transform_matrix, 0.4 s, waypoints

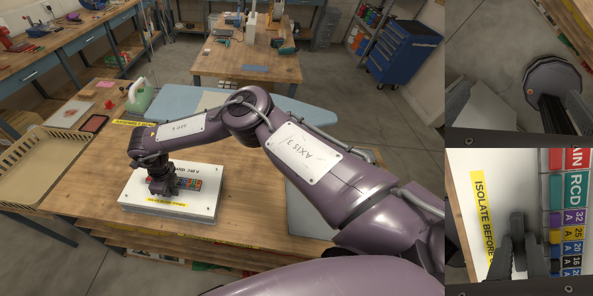R 522 38 953, 1 0 -100, 87 -49 1, 13. L 367 432 1220, 0 0 -100, 22 -98 0, 110. Base. Head -21 49. Camera 130 -24 1597, 61 -23 -75, -35 -94 0
right matrix: 0.495 0.869 0.005 0.522 0.869 -0.495 -0.002 0.038 0.001 0.005 -1.000 0.953; gripper: 0.013
left matrix: 0.976 0.218 -0.002 0.367 0.218 -0.976 -0.002 0.432 -0.002 0.002 -1.000 1.220; gripper: 0.110
base: 0.000 0.000 0.000
head: -0.359 0.850

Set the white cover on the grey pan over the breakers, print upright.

right matrix: 0.498 0.867 -0.002 0.522 0.867 -0.498 -0.005 0.038 -0.005 0.001 -1.000 0.947; gripper: 0.000
left matrix: 0.976 0.218 -0.002 0.367 0.218 -0.976 -0.002 0.431 -0.002 0.001 -1.000 1.220
